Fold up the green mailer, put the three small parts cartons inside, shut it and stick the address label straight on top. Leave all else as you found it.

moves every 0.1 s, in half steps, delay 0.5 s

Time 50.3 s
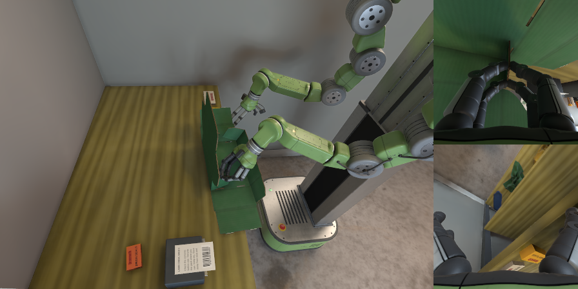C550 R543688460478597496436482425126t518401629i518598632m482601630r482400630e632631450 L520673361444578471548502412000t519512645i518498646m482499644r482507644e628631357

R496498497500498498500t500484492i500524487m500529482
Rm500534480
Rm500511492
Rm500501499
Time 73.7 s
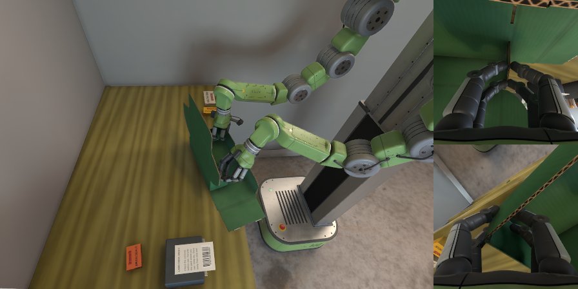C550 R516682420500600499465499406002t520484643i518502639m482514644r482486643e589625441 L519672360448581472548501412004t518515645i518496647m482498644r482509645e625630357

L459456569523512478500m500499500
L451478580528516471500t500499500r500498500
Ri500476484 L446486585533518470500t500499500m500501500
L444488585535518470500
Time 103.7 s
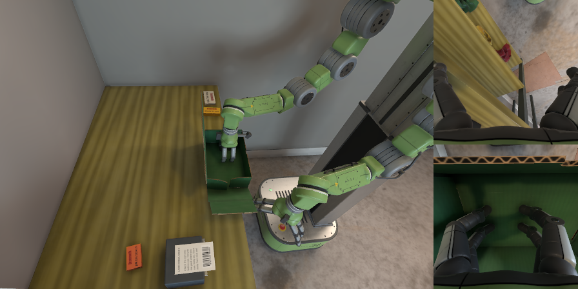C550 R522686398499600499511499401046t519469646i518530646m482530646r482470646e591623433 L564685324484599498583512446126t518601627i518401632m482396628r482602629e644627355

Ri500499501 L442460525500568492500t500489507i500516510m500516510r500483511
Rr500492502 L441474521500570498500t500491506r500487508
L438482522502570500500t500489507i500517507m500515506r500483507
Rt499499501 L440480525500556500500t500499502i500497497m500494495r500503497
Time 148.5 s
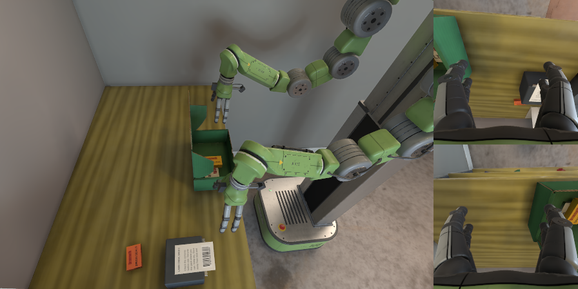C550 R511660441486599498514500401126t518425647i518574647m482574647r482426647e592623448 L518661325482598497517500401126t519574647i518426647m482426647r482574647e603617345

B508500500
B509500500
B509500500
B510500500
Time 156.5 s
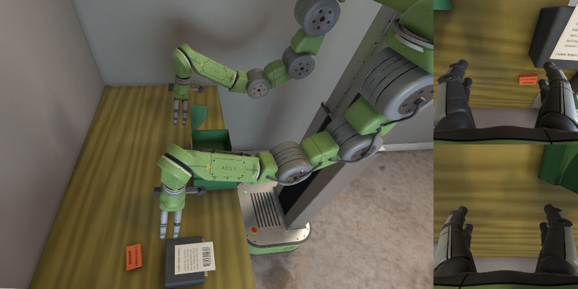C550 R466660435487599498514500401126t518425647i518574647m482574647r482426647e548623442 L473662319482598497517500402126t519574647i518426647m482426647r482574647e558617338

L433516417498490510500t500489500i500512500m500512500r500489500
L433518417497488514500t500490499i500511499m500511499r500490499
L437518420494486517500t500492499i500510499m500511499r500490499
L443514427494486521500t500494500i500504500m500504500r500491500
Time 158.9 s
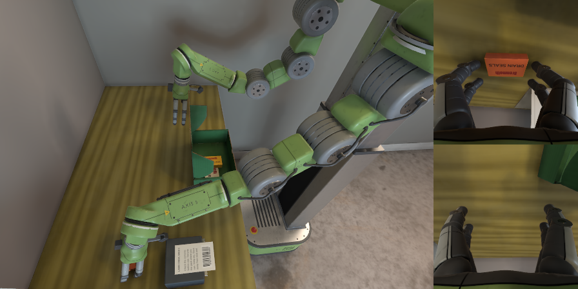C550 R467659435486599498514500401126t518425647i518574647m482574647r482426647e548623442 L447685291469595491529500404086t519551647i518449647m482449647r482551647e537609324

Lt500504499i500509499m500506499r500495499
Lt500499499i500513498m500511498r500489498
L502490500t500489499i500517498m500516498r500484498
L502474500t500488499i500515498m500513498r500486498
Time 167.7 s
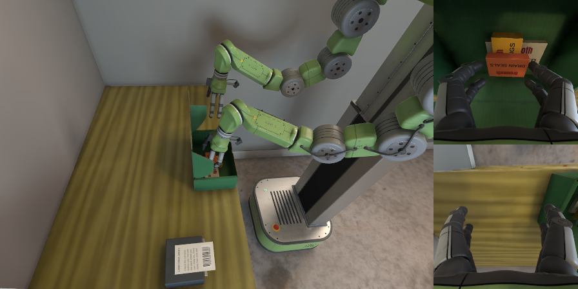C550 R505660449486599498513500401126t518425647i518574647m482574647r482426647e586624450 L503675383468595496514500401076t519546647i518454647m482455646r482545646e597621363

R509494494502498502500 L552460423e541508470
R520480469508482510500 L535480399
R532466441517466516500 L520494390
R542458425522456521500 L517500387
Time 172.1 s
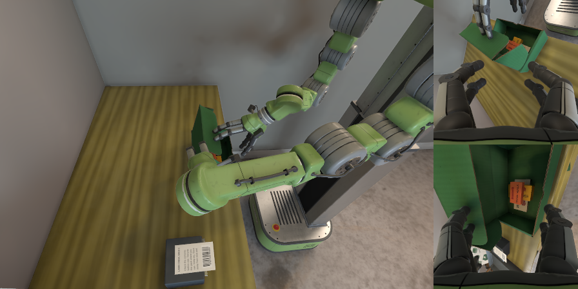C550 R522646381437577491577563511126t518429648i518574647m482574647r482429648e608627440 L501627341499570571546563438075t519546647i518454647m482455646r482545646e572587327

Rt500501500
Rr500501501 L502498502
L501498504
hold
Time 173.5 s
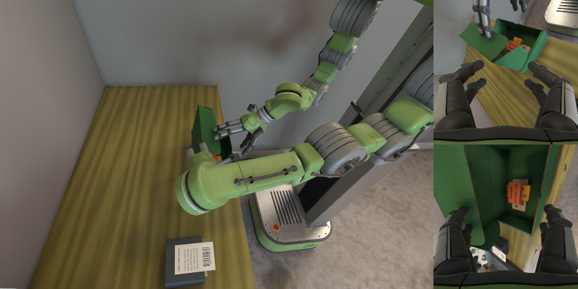C550 R523643381437577491576564511126t518426647i518574647m482574647r482426647e609626441 L501627342499570571546563438075t519546647i518454647m482455646r482545646e572587328

R499492606481500482500
R497502604483500482500
R495518597484498480500
R493534596486498481500
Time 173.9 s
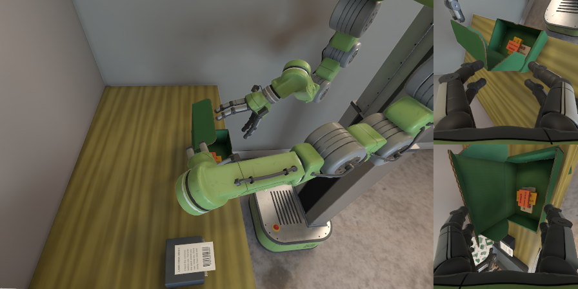C550 R522629394435575489575566509126t518427647i518574647m482574647r482428647e611624446 L501627342499570571546563438075t519546647i518454647m482455646r482545646e572587328

R491540596486498481500
R491532574489498485500
R497516536
R502502509500500498500
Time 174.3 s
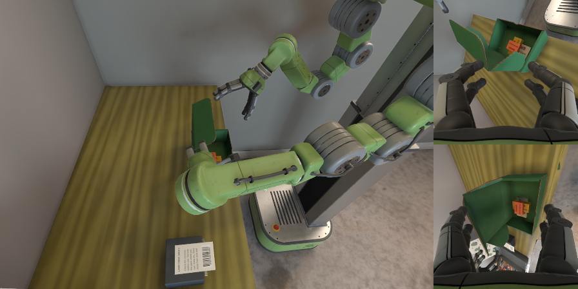C550 R522629416446581477583556501126t518426647i518574647m482574647r482426646e615624450 L501627342499570571546563438075t519546647i518454647m482455646r482545646e572587328

R504498501
hold
R493518496500500498500 L500500510
R475548493499500496500 L492506529
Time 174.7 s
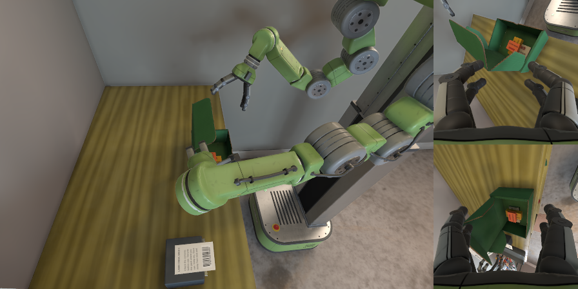C550 R520636432457584467589545498126t518426647i518574647m482574647r482426646e613624451 L500627342499570571546563438075t519546647i518454647m482455646r482545646e572587328

R461568490499498496500 L487510542
R458576487499498494500 L487510546
R472560476499498496500 L490510549
R496528458 L497510553
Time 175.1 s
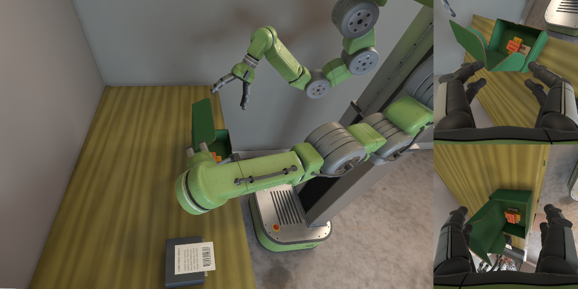C550 R520636432457585468589545499126t518426647i518574647m482574647r482426646e612624451 L501627342499570571546563438075t519546647i518454647m482455646r482545646e572587328

R513506447 L503512554
R516498450 L505514554
R513502464 L507518544
R509504484 L511518527
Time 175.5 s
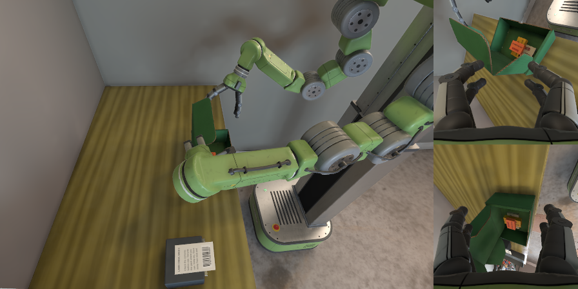C550 R512651430462586467592540499126t518426647i518574647m482574647r482426646e607627450 L498630351500571571546563437075t519546647i518454647m482455646r482545646e571590332

R511506496 L520520514
R518512504 L533518509t500500499
R524516505 L545518509
R525518505 L549518508
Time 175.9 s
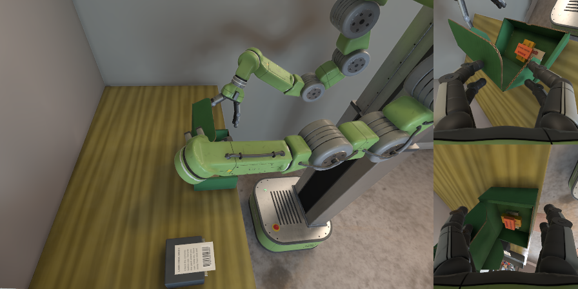C550 R514653419462586467591540500126t518426647i518574647m482574647r482426647e609628449 L498632362499571571546563437076t519546647i518454647m482455646r482545646e573594338

R526520503 L547522508
R524522503 L545526507i500502500
R522526504 L544528507t500499500
R520528504 L540530506t500500501
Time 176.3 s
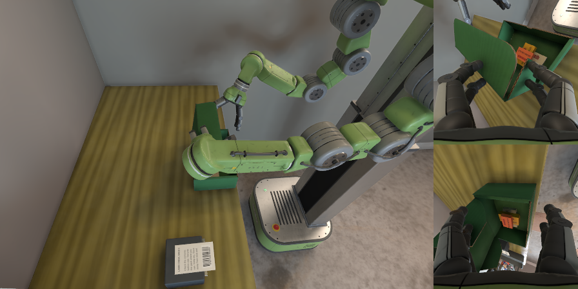C550 R517655418462586467591540500126t518426647i518574647m482574647r482426646e613629450 L502636365499570571546563438077t519546646i518453646m482455646r482546646e579599339

R518528504 L535530507i500503501m500503501
R516528501 L533532507
R516518520 L530530502t500504500i500498501m500499501r500505501
R516498554 L525528499i500496501r500506501
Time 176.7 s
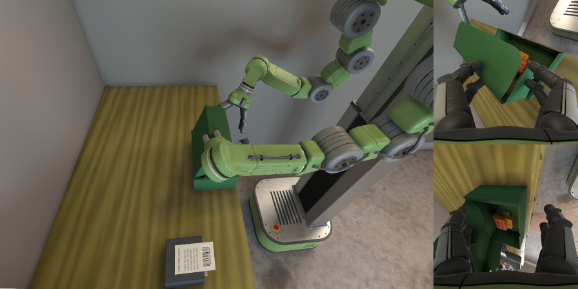C550 R522660419462586467591541499126t518426647i518574647m482574647r482426646e619630451 L512640366499570571546564438077t519546646i518453646m482452646r482546646e588604341

R530472563502500502500 L520522494495500497500t500506500i500494500m500497501r500508501
R556448544505502505500 L518516491484498497500t500509500i500488499m500492500r500513499
R575438513509502508500 L520514490478498496500i500489499m500493500r500509499
R576440487511502508500 L520514492478500496500i500491499m500495500r500504499
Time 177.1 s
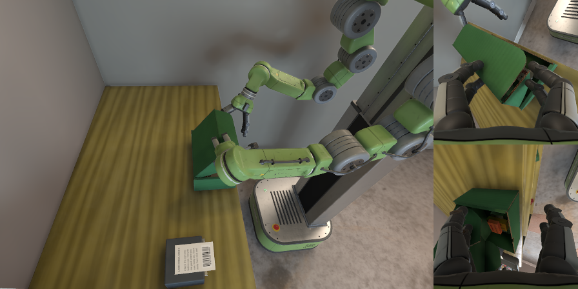C550 R525666420462586466591540500126t518426647i518574647m482574647r482426646e624631451 L519646367499570571546564438076t519546647i518454647m482451646r482546646e595608343

R570452465513502509500 L519516496480500496500i500494499
R566462448514502509500 L519518498482500496500i500497499m500502500r500498500
R552474435515500505500 L520524502486500497500i500499500m500504501
R530488424516500503500e484494538 L520532504i500502500m500506501e517526508
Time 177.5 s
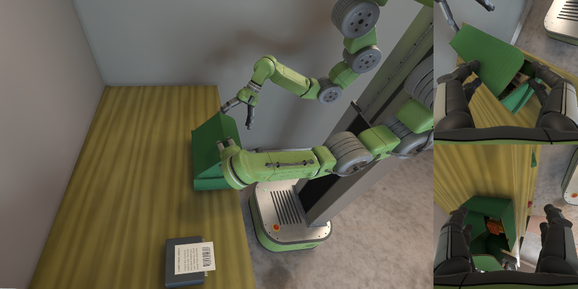C550 R534659430459586469590543500126t518426647i518574647m482574647r482426646e635629451 L523650366499575567546559434095t519555647i518444647m482442647r482557647e599609344

R514496419516500503500 L510520500i500504501m500507501
R512500421514500503500 L493488496i500504501m500507501
R511498425510500502500 L482466490
R510498429510498500500 L484458480i500502500m500506501
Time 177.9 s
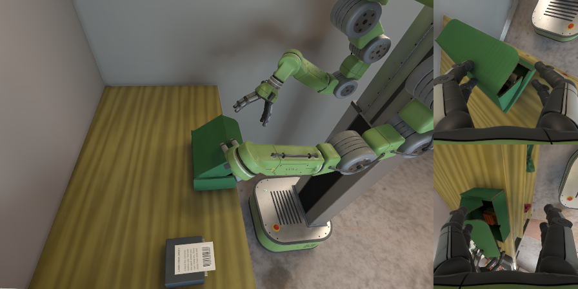C550 R549649422453585478587549503126t518426647i518574647m482574647r482426646e644625463 L527654364500582557547550427104t519558647i518437646m482436646r482558646e602611346

R512498433510498500500 L483458472
R511496437 L479456471
R508492442504500501500 L466452479
R504490448 L450448486
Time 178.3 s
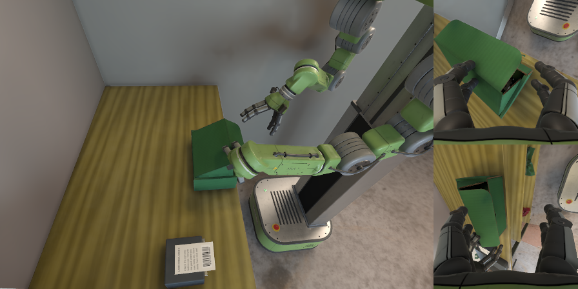C550 R552648406451586488586550508126t518426647i518574647m482574647r482426646e629625465 L527654364501583555548548426102t519558647i518440647m482440646r482558646e601611346

R502490462 L453456492m500499500
R499496484 L476478497m500497500
hold
R504498503
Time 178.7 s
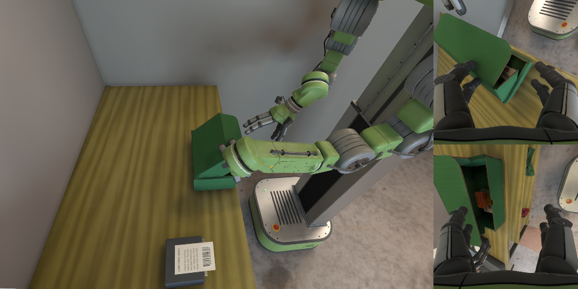C550 R554648392450587493586550511126t518426647i518574647m482574647r482426646e620625455 L523645359501583555548548426100t519558647i518442647m482444647r482558646e594604343

hold
hold
hold
R498502500 L500500500
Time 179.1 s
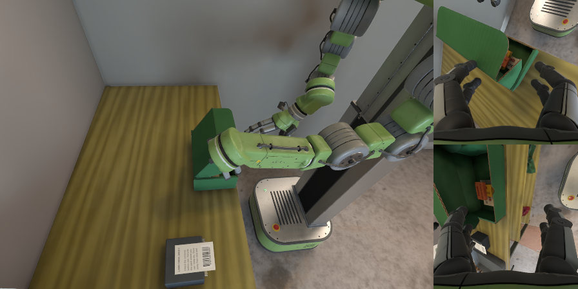C550 R553647385450587494586550512126t518426647i518574647m482574647r482426646e617624451 L515639357502583555548548426100t519558647i518442647m482443647r482558646e588599342

hold
Re494534489
Re494534489
hold
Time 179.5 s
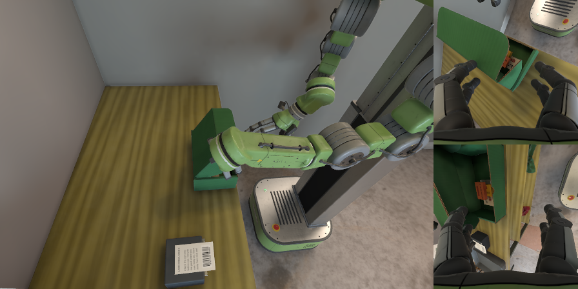C550 R554647385450587493586550512126t518426647i518574647m482574647r482426646e617624451 L515638357501583555548548426100t519558647i518442647m482442647r482558646e588599342

L496502499
L470522498
L442544494
R498496498 L436562493
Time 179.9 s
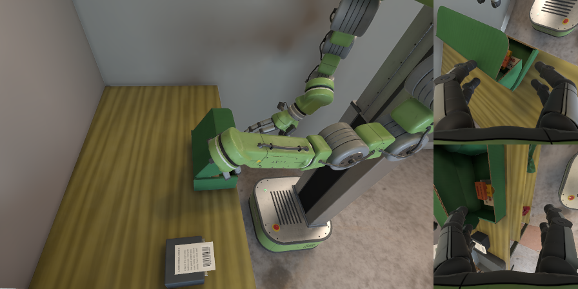C550 R553647385450587493586550512126t518426647i518574647m482574647r482426646e617626451 L515639357501583555548548426100t519558647i518442647m482442647r482558646e588599342

R495490493 L446574493
R496486491 L456580495
R498486489 L468578498
R493492493 L498558502
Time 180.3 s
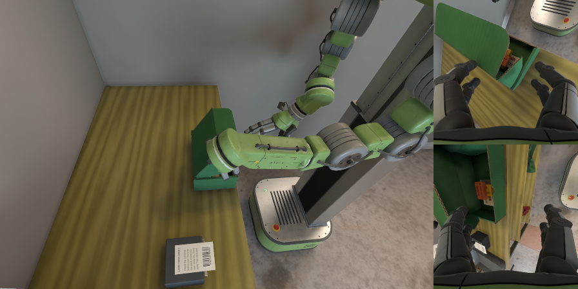C550 R554647385450587493586550512126t518426647i518574647m482574647r482426646e617626451 L511642357501583555548548426100t519558647i518442646m482442647r482558646e582600340

R486500497 L525536505
R478520500 L527516506
R470538496
R470550496499500496500
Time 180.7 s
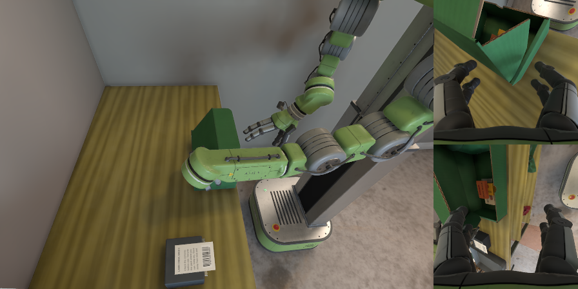C550 R552645383450587494586550512126t518426647i518574647m482574647r482426646e616625448 L499658355502583556548548426100t519558647i518442646m482442647r482558646e572604338

R474556497500500492500 Li500503501
R472548498502500492500
R470536498502500492500 L504502501
R482532498500500490500 L508504502i500503501
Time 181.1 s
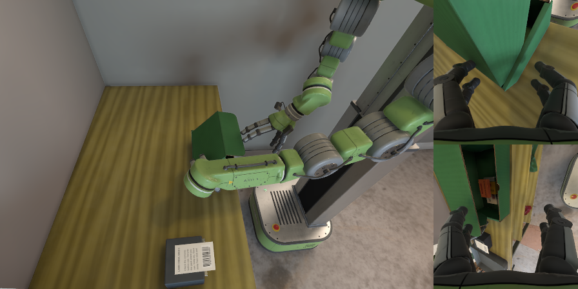C550 R548647382450587494586550512126t518426647i518574647m482574647r482426646e614626446 L502665355501583555548548427102t519558647i518440646m482442647r482558646e576608339

R498532502500500490500 L512508502
R509530504502500490500 L512510502
R513528505502500490500 L512510502i500504500
R512526502500500490500t500499499 L512512502
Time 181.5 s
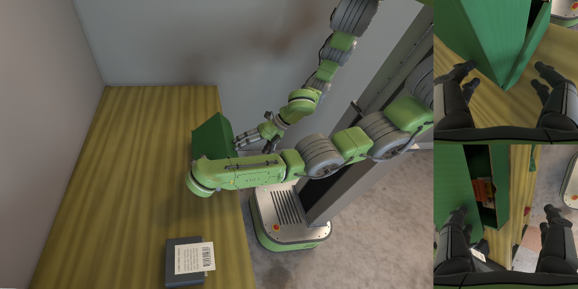C550 R542658381455589494588546512126t518426647i518574647m482574647r482426646e612628443 L502665356501583555548548427101t519558647i518441646m482442647r482558646e576608339

R512526502500500490500 L512514502
R510526502 L512514502i500505501
R508526502r500498500 L512514502
R506516501500500498500 Li500506501
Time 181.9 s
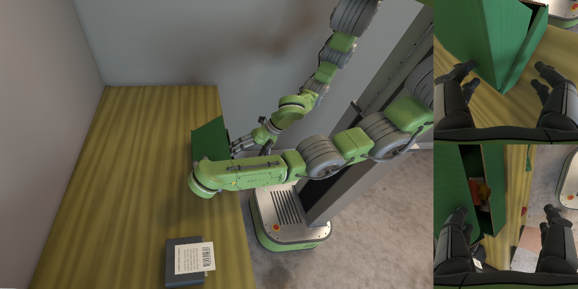C550 R542665381461592495591539513126t518427647i518574647m482574647r482427647e611629443 L503667356501583555548548427101t519558647i518441647m482442647r482558646e578610340

hold
Rt500498500r500497499 Li500507501m500500499
hold
R504496503r500497498 L506502501i500508502
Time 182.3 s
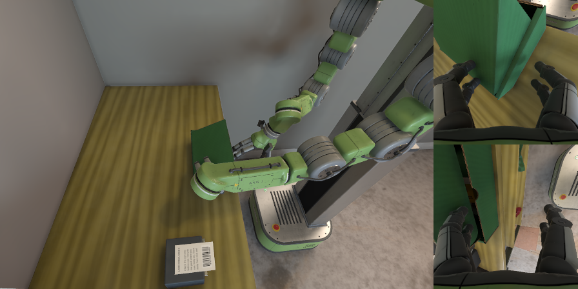C550 R544671381466594495593535513126t518427647i518574647m482574647r482427647e612630444 L505670356501583555548548427102t519558647i518440646m482442647r482558646e580612340

R521484506t500498499r500496498 L505504503
R538466512500498500500 L507506504498500500500
R533440519501498496500r500496498 L509508504i500509502
R514418523502500492500r500500499 L509510504i500509502m500501501
R480412520502500490500t500501500r500502500 Li500510502
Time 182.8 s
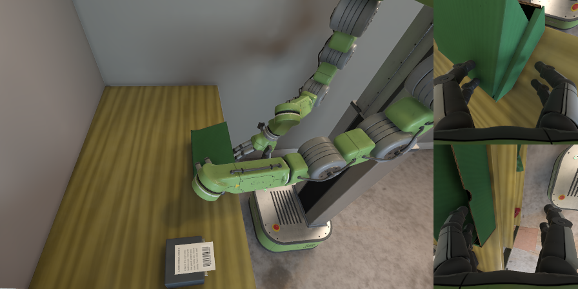C550 R544672382466594495593534513126t518427647i518574647m482574647r482427648e612630444 L505670356501583556548548427102t519558647i518440646m482442646r482558646e580612340

R450424516503500486500r500502501
R434464515503500484500 Li500509501
R436508514503500486500 L506506501i500509501
R465534509502500490500
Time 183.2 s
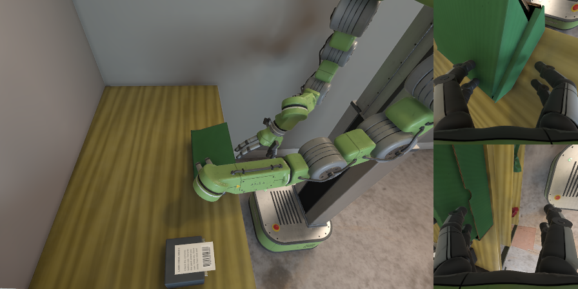C550 R550663384468595495594532514126t518425646i518574647m482574647r482424646e614627446 L506671356500583556549549427102t519558647i518440646m482441646r482558646e581612340

R497542505502500492500 Li500510501m500502500
R513544505502500492500 L505506503
R518544504502500492500 L508508502m500503501
R514542503
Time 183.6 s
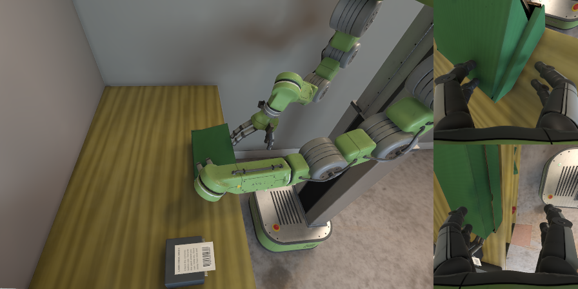C550 R539652388478597497596522514126t518426646i518574647m482574647r482426646e604621438 L506671356500583556548549427101t519558647i518441647m482441647r482558646e581613340

R510540502
R506534501498500500500 Li500502500m500504501
R504522501t500501501 L504496503t500498500i500502499m500502500r500497500
R504484501499500504500r500502501 L502472502t500492500i500505499m500501500r500491500
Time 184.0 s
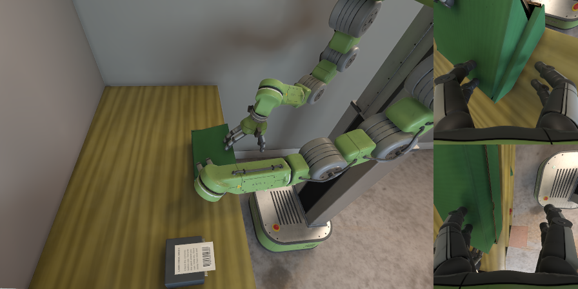C550 R538661389485599498598515515126t518426646i518574647m482574647r482426646e603624438 L507672357500583556548549427099t519558647i518443647m482441646r482558646e581613340

R504448503499500506500 L500446500498502502500t500488500i500510499m500499500r500487500
R502444511r500501500 L493446486492512509500t500489500i500512500r500487500
R500456520500500502500 L485462474487522516500t500493500i500512500r500487500
R497466524 L478470469482526519500t500495500i500505500r500488500
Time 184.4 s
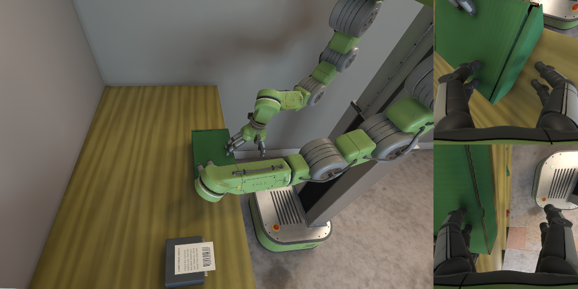C550 R540669389486599498598514515126t518425646i518574647m482574647r482425646e605627440 L507672356501583555549548427092t519558647i518450647m482441647r482558646e582613340

R495468524r500499500 L476472469482526519500t500496500i500504500r500495500
R495468524 L478472467482526521500t500495500i500502500r500495500
R500470522 L482474470482524519500t500493500r500496500
R501480515 L491482482487516512500t500496500
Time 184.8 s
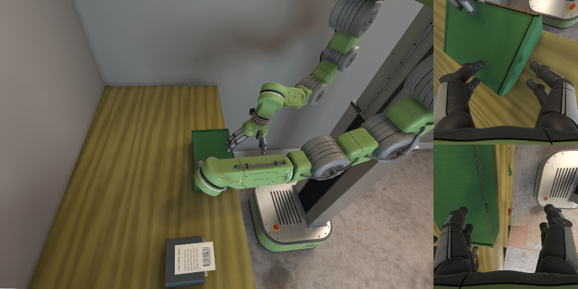C550 R540661390483599497597517514126t518426647i518574647m482574647r482427647e606624441 L506664354500586552542547422070t519546647i518460647m482441647r482545646e580610340

Lt500495500
Lt500498499i500505499m500504500r500496499
Lt500494499i500510499m500511501r500491499
Lt500498500i500499500m500504500r500501500
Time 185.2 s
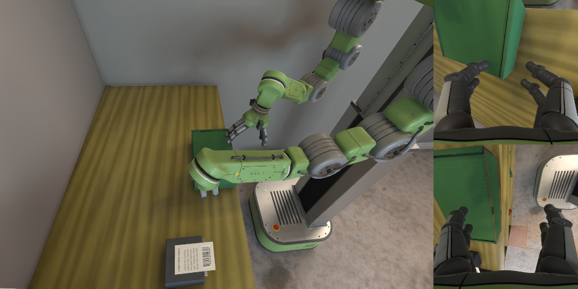C550 R539654395483598497597517514126t518426647i518574647m482574647r482426647e606621442 L500658347496591540519540410059t519540647i518465647m482441647r482536646e578608340

Li500497501m500506500r500503501
R500500502500502500500 L502498500m500509500
R482500511497518495500 L508500481493516507500i500498500m500510499
R459502522492538488500 L513504456483536513500m500511500
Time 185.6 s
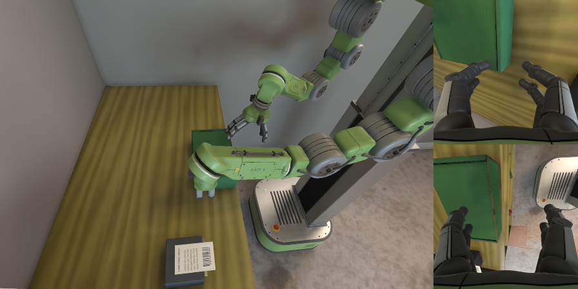C550 R539652396483598497597517514126t518426647i518574647m482574647r482426647e606620442 L500657345495593537513537408051t519535646i518468646m482442647r482532646e578608340

R445504528489548485500 L515506444478548516500m500511500
R443504529487550483500 L516506440476550518500t500498500i500503500m500502500r500496500
R443504529487550483500 L518506442476550518500t500501500i500499500m500506500r500500499
R445502530487550485500 L520508443476550516500t500501500i500499500m500505500r500501500
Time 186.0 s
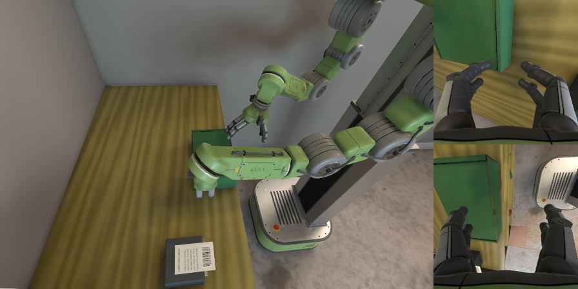C550 R538652397483599497598517512126t518426647i518574647m482574647r482426647e604620441 L500657345495593537512537408050t519533647i518467647m482452647r482533647e578608340

R445502530489550485500 L520506443476550516500t500501500r500502500
R445504530489550485500 L520506443478550518500
R445504530489550485500 L520506443478550518500
R445504530487550485500 L518506442476548516500
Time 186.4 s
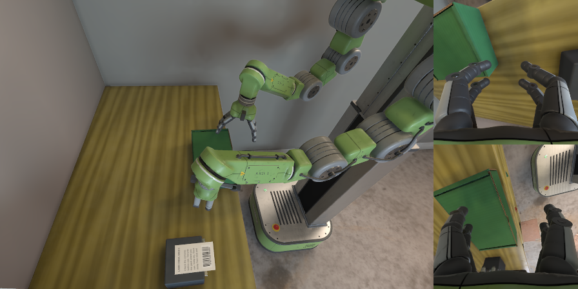C550 R526654402494600493597504476126t518426647i518574647m482574647r482426647e593619439 L503658332493597523475521405049t519532647i518468647m482461647r482532647e581612338

R445502530487550485500 L518506440476548516500
R445502530489550485500 L518506440476550518500
R445504530489550485500 L520506441476550518500
R447504530489550485500 L520508441476550518500
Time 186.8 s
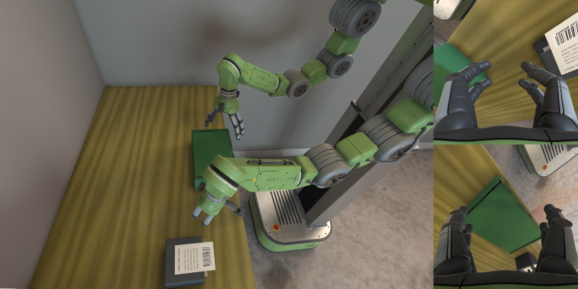C550 R514655408502599485581490442126t518426647i518574647m482574647r482426647e581618440 L506660319487599511440501420051t519534647i518467647m482466647r482533647e586618337

R447504530489550485500 L520506441476550518500
R447506528489550485500 L520508443478548516500
R465536520492534490500 L514504462483534511500
R488572508496514497500 L505500485
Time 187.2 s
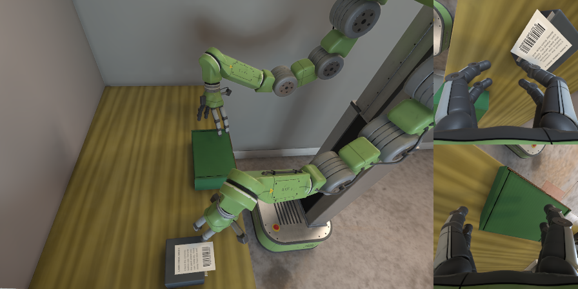C550 R502656414506596474552475418126t518426647i518574647m482574647r482426647e570617443 L510662305477597500417480448051t519533647i518466647m482467647r482533647e593624335

R502564502
R504528501 L502498502
R504504501
hold
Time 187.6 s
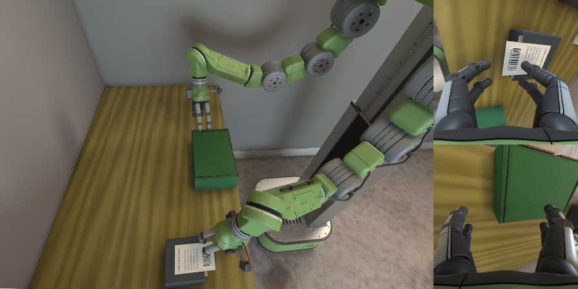C550 R490658420507593464516463408126t518426647i518574647m482574647r482426647e561615447 L513664292464593496408464484051t519533647i518466647m482467647r482533647e599628333

hold
hold
hold
L502498502
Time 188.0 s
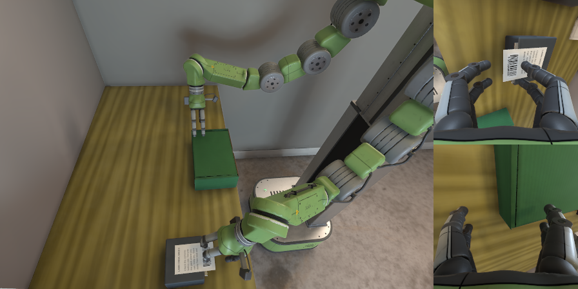C550 R489668420506593463513462408126t518426647i518574647m482574647r482426647e563618448 L513664292463593495408463488051t519533647i518466647m482467647r482533647e599628333

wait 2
L490514500
L478530498
R502498500 L472530496
L472522496
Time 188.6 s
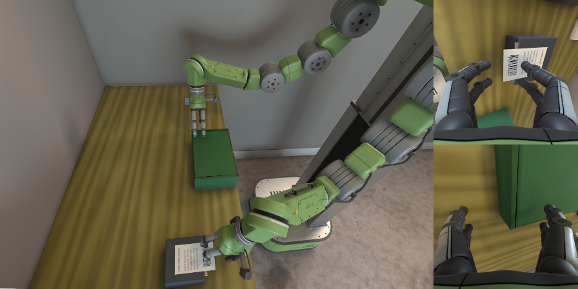C550 R489668420506593463513463408126t518426647i518574647m482574647r482426647e563618447 L513664292463593495408463488051t519533647i518466647m482467647r482533647e599628333

L474512497
L476502497500500502500t500497500i500503500m500503500r500497500
L484496499t500495500i500505500m500506500r500495500
L492494500t500495500
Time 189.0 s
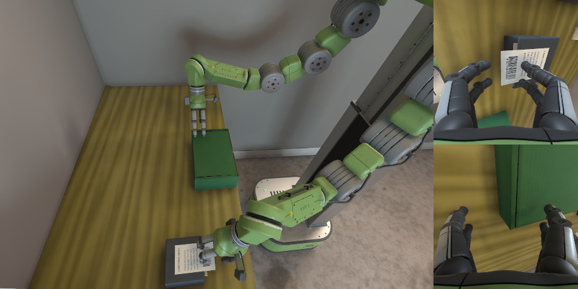C550 R489668420506593463513463408126t518426647i518574647m482574647r482426647e563618447 L509668291464593495408463488051t519533647i518466647m482467647r482533647e597628333

L496494499t500495500i500505500m500506500r500495500
L498496500t500495500i500505500m500506500r500495500
L502496500t500495500i500505500m500506500r500495500
L505494503t500495500i500505500m500506500r500495500
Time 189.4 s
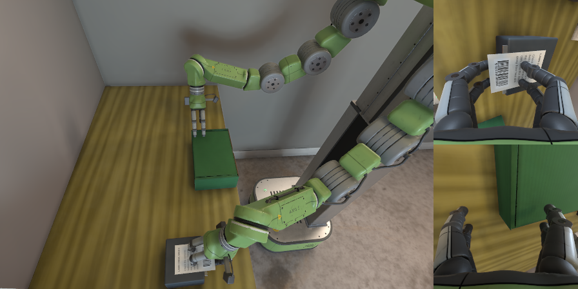C550 R489668420506593463513463408126t518426647i518574647m482574647r482426647e563618447 L503670290463593495408463488047t519531647i518468647m482469647r482531647e593626331

L505492503t500495500i500505500m500506500r500495500
L506492501t500495500i500505500m500506500r500495500
L506492501t500495500i500505500m500506500r500495500
L506492501t500495500i500505500m500506500r500495500
